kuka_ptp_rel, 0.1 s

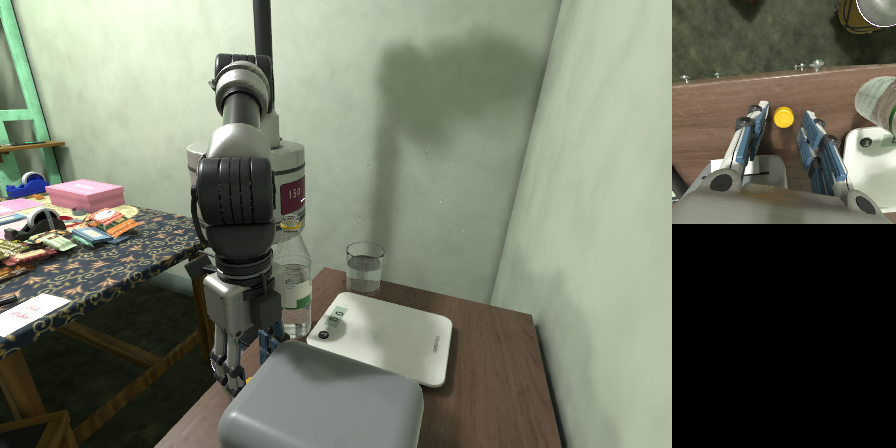R joints 56 84 32 0 64 -37, 401 -550 35, 0 0 -100, 32 95 0, 50. Torso joints 181. Camera 629 -830 392, -35 86 -37, 92 38 3

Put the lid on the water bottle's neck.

PTP_REL {A1 -0.01, A2 0.86, A3 -1.08, A4 0.00, A5 0.22, A6 0.01}
